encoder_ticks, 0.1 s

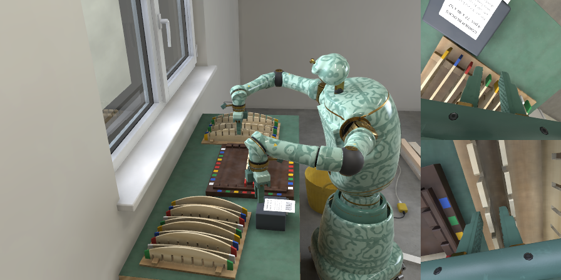R joints 112 54 -96 98 -121 105 22, 563 -302 72, 1 0 -100, -20 -98 0, 25. L joints 137 67 -112 91 141 -118 74, 534 438 165, -1 1 -100, -20 98 1, 25. Torso joints 165. Base. Camera 654 1621 1001, 3 -89 -45, -100 0 -6
3322,2667,955,3162,670,3244,2294,25,3605,2811,772,3084,3648,706,2885,25,165,0,0,2048

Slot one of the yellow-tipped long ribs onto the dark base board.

3321,2666,955,3161,670,3244,2295,0,3605,2811,772,3084,3648,706,2885,25,165,0,0,2048
